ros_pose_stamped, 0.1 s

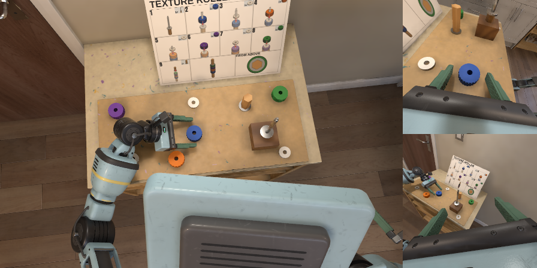R 238 -360 406, 90 15 -42, 33 -85 41, 110. L 559 -37 46, -15 -82 -56, -98 19 -1, 75. Base. Camera 312 7 1030, 23 -7 -97, -33 -95 0
right_pose: {position: {x: 0.2379, y: -0.3602, z: 0.4058}, orientation: {x: 0.801, y: 0.262, z: 0.532, w: 0.083}}
right_gripper: {position: 0.1100}
left_pose: {position: {x: 0.5591, y: -0.0370, z: 0.0458}, orientation: {x: 0.561, y: -0.682, z: 0.303, w: 0.358}}
left_gripper: {position: 0.0750}
base: {forward: 0.0000, left: 0.0000, turn_left: 0.000}

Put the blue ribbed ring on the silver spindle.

right_pose: {position: {x: 0.2379, y: -0.3600, z: 0.4059}, orientation: {x: 0.801, y: 0.262, z: 0.532, w: 0.083}}
left_pose: {position: {x: 0.5575, y: -0.0460, z: 0.0331}, orientation: {x: 0.561, y: -0.682, z: 0.304, w: 0.358}}
base: {forward: 0.0000, left: 0.0001, turn_left: 0.000}
